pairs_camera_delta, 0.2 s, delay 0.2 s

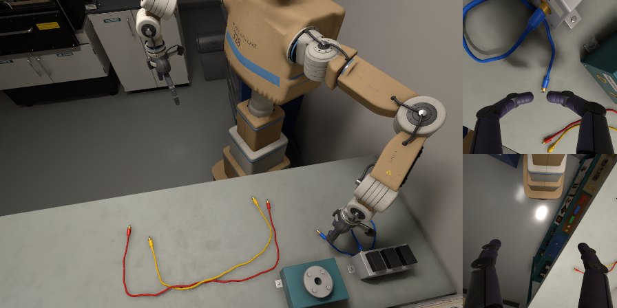R -227 -236 900, 3 55 83, 52 71 -49, 126, tips 0 -74 146, 0 74 147. L 348 260 866, -2 53 85, -55 70 -45, 19, tips 0 18 130, 0 -17 131. Base. Camera 941, -3 -56 -83

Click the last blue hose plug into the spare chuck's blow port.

R: position x=+0 y=+0 z=+0 rotation rx=-0.1 ry=+0.0 rz=+0.0 | L: position x=-12 y=+13 z=+1 rotation rx=+0.2 ry=+10.1 rz=+14.6 grip=+1 thumb thumb_x=+0 thumb_y=+0 thumb_z=+0 index index_x=+0 index_y=+0 index_z=+0 | base forward=+0 left=+0 turn_left=+0.0
